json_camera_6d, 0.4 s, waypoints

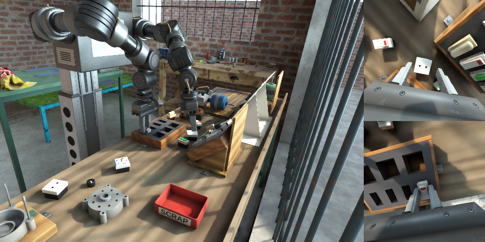R -156 31 934, -6 92 38, -48 31 -82, 23. L 49 17 958, 12 91 40, 7 39 -92, 62. Base. Camera 457, 6 -92 -39
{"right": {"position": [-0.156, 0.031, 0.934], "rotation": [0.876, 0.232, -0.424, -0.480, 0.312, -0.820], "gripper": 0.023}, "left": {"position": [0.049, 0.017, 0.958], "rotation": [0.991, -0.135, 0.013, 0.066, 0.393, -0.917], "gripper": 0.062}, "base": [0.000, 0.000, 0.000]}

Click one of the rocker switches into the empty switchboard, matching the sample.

{"right": {"position": [-0.156, 0.031, 0.934], "rotation": [0.875, 0.234, -0.423, -0.480, 0.313, -0.820], "gripper": 0.038}, "left": {"position": [0.046, 0.040, 0.969], "rotation": [0.990, -0.138, 0.021, 0.074, 0.394, -0.916], "gripper": 0.062}, "base": [0.000, 0.000, 0.000]}
